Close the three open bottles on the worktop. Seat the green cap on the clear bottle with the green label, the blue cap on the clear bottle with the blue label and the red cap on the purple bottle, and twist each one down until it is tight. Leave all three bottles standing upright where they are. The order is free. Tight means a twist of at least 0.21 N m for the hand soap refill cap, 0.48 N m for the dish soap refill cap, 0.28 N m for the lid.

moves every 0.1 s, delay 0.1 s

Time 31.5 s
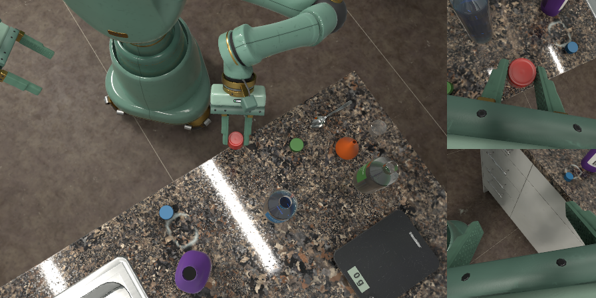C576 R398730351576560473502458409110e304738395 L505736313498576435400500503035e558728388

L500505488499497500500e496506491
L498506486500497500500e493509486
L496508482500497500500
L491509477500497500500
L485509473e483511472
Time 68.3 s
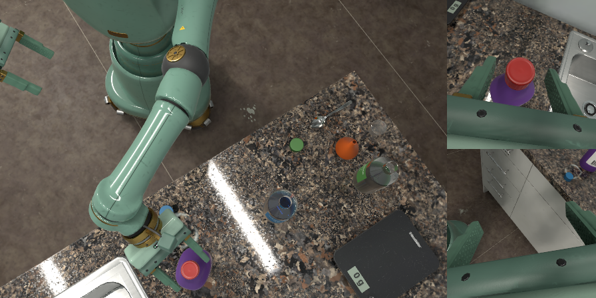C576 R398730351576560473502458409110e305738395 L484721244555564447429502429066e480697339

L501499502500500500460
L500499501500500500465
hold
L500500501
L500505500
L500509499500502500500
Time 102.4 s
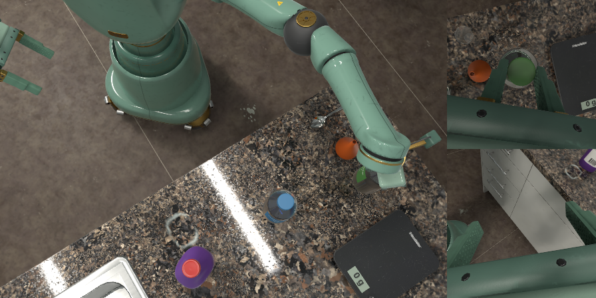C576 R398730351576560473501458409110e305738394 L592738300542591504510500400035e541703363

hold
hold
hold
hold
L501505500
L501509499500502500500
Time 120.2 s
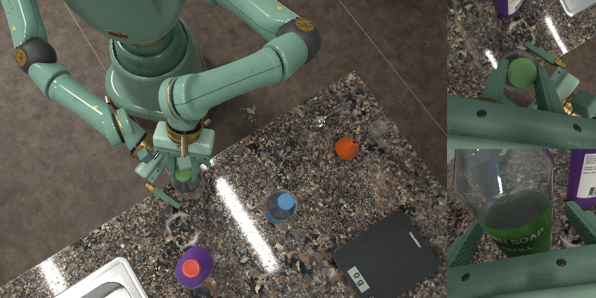C576 R481756291576536446442501419110e385745368 L478730293493589454401501517035e537705358

R500499501500500500460
R500499501500500500460
R500499501500500500490
R499499501500500500490
R499499501500500500490
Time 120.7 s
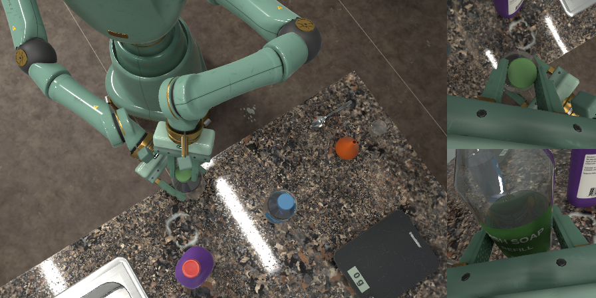C576 R481756291576536446442500419069e385746368 L478730293493589454401501517035e537705358

hold
hold
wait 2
L500498501500504499500
L500498501500508499500
L500498501500511500500
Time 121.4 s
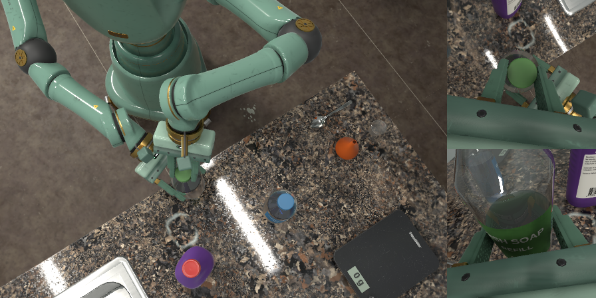C576 R481756291576536445441500419069e385746368 L478729293491589455402501522035e537705359

L500498501500512500500
L499498502499512499500
L499498502499511499500
L499498502500509499500
L500498501500507499500
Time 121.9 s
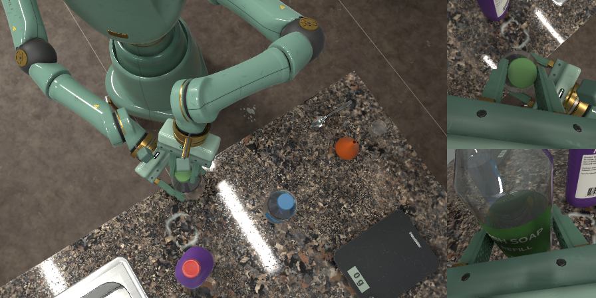C576 R481756291576535445441501420069e385746368 L477729293483588457407500537035e539707360

L500498501500506499500
R500499501500500500500 L500498501500500500500
hold
hold
hold
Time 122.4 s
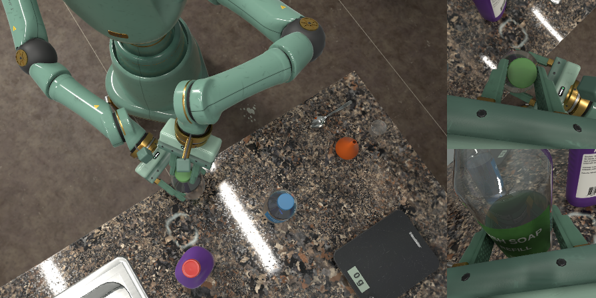C576 R481756291576535445441502419068e385746368 L477729293481589457408500540035e539707360

hold
R500499501500500500540
R499499501500500500540
R499499501500500500540
hold
hold
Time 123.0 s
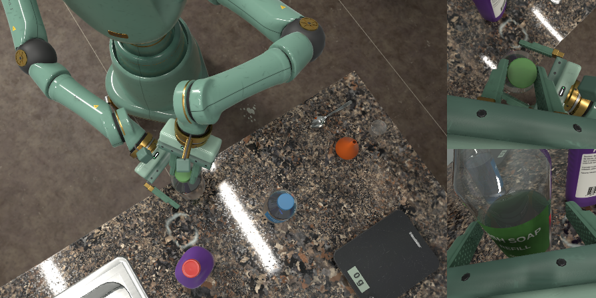C576 R481756291576535445441502420110e385746368 L477729293482589457408500540035e539707360

R494499505e489501498
R484499513e472505496
R474500520e460511498
R468501525
R471497525 L501489502
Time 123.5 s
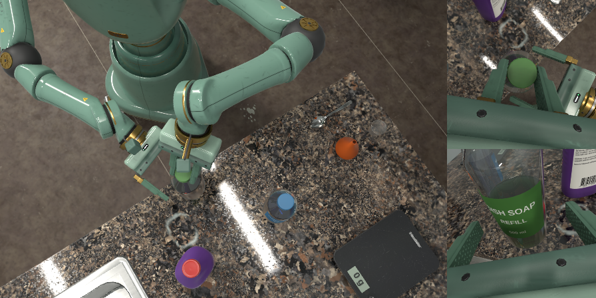C576 R473756297576535445440501420110e375748367 L477729293482589457408500540035e539707360

R479494522 L505474503
R484489523 L515462505499499500500
R483486528 L530458508499498500500
R483486527 L543463512
R485488523 L552471514500498500500
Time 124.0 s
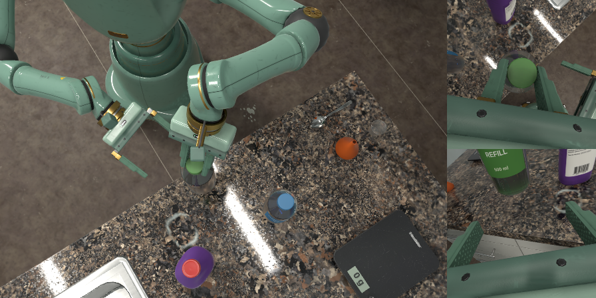C576 R460751311576535445441501420110e356753369 L489712296482588456408500539035e542701365

R490492515 L558481514
R496496507 L559489514500498499500
L560495514
L561499514500498500500
L561503513500498500500
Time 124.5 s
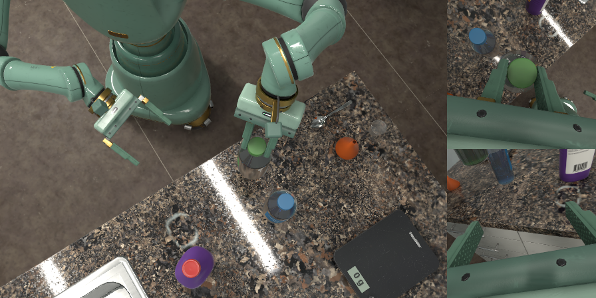C576 R458749315576535445441502419110e352753370 L517707303483588456407500536035e550703376

L561506510
L560510507500498499500
L560515504
L558520501500498499500
L556523498
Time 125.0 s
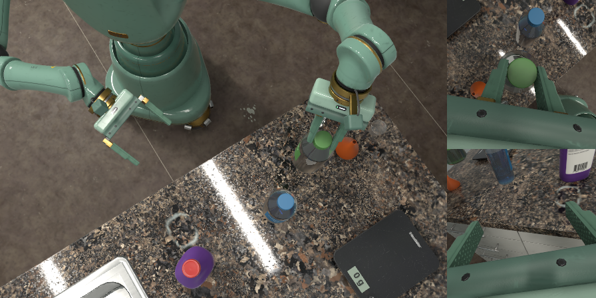C576 R458749315576535445441502419110e352753369 L550713307484588455406500534035e556711386

L555526495499498499500
L553529493499498499500
L551531491500498499500
L549533489500498499500
L543531488
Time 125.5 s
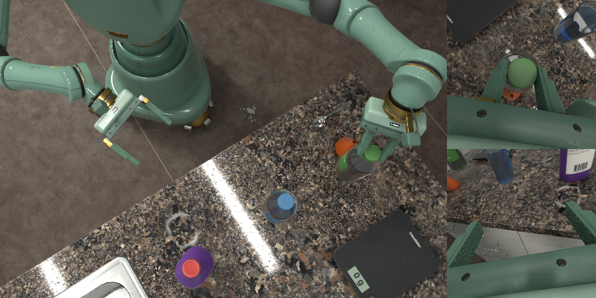C576 R458749315576535445441501419110e353753369 L581730302485588455405500531035e556712384

L534526490499498499500
L521516494
L508506498
L501500500
hold
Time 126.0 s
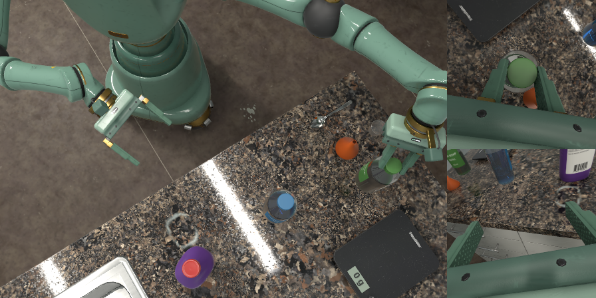C576 R458749315576535445441502419110e353753369 L591739299486588454404501530035e552710377

hold
hold
L499499501
L499502501
L500503501
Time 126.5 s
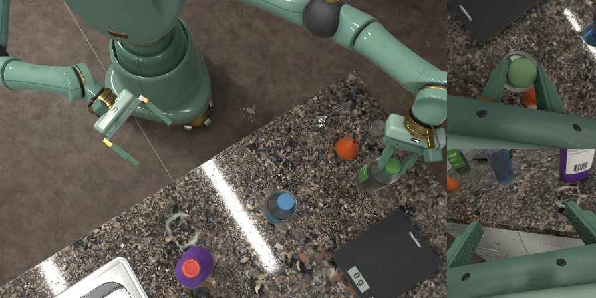C576 R458749315576535445441502419110e353753369 L591739299487588454404501529035e552711377

L500504501
L500504501
L500504501
L500498501
hold
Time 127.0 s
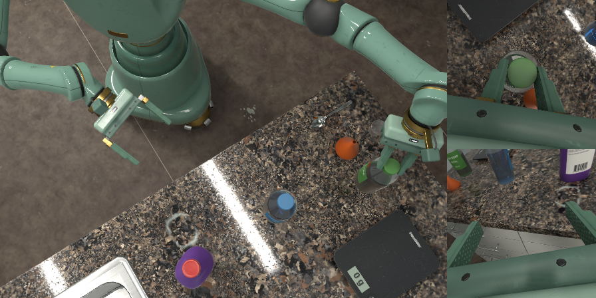C576 R458749315576535445441501419110e352753370 L591741300487587453404501529035e553712378

hold
hold
hold
hold
L500499500500500500540
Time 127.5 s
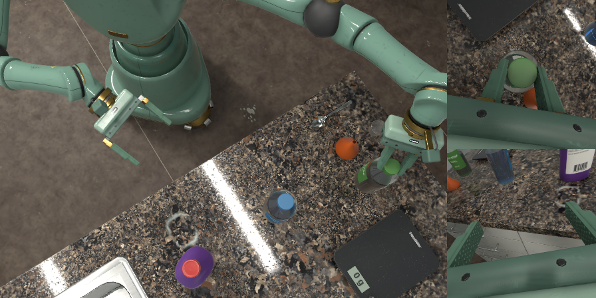C576 R458749315576535445441502419110e352753369 L591741299487588454404501530035e553712378

hold
hold
hold
L500493501
L499480501
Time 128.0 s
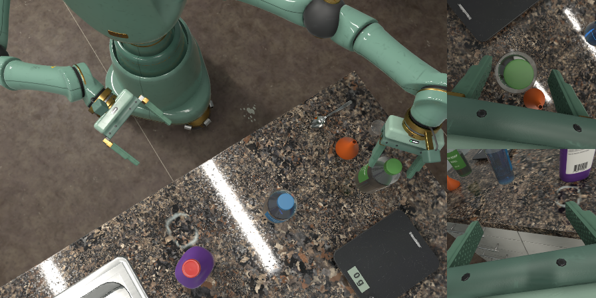C576 R458749315576535445441502419110e353753369 L591740299486588454404501530075e552711377

L497475503502495500500
L495482507504485500500
L493487512506473501500
L490487517506463501500
L487485520505458500500
